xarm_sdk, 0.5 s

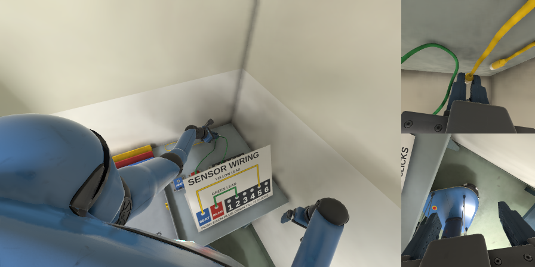R 396 -237 131, 0 0 -100, 0 -100 0, 94. L 721 265 47, 66 -40 -64, 58 81 9, 12. Base. Head 29 51. Camera 98 37 874, 55 30 -77, 48 -88 0
right.set_servo_cartesian([395.8, -236.6, 131.2, 180.0, 0.0, 0.0])
right.set_gripper_position(850)
left.set_servo_cartesian([720.7, 265.3, 47.5, 171.6, 49.8, 137.7])
left.set_gripper_position(106)
base.move(0.0, 0.0, 0.0)
head.move(28.8, 50.7)

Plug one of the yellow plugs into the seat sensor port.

right.set_servo_cartesian([395.7, -236.8, 131.2, 180.0, 0.0, 0.0])
left.set_servo_cartesian([703.8, 277.5, 101.9, 139.8, 40.2, 85.0])
left.set_gripper_position(1)
